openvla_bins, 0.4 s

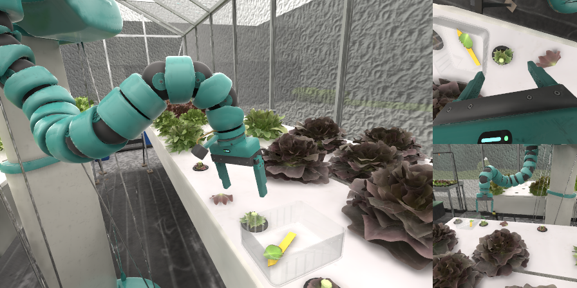R 64 102 524, 25 91 33, -74 -4 67, 94. Camera 350, -6 -96 -28

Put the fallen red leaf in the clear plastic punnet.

110 126 173 112 75 127 217
